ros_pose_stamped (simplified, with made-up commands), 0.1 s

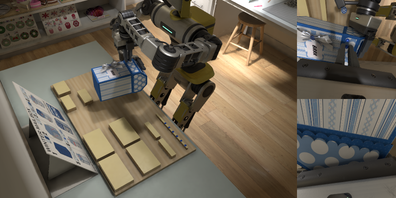R 295 32 140, 19 98 1, 38 -7 -92, 105. L 328 -11 239, 1 1 -100, -99 17 -1, 9. Base. Camera 854 924 1018, -41 -59 -70, -83 56 2
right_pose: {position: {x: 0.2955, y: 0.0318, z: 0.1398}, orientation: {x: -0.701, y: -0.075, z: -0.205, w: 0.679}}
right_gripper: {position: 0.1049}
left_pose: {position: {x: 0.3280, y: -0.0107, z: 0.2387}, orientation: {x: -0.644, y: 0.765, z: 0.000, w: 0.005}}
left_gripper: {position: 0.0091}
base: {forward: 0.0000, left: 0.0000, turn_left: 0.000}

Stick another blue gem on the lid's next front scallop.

right_pose: {position: {x: 0.2954, y: 0.0319, z: 0.1399}, orientation: {x: -0.701, y: -0.075, z: -0.205, w: 0.679}}
right_gripper: {position: 0.0700}
left_pose: {position: {x: 0.3280, y: -0.0107, z: 0.2357}, orientation: {x: -0.644, y: 0.765, z: 0.000, w: 0.005}}
left_gripper: {position: 0.0072}
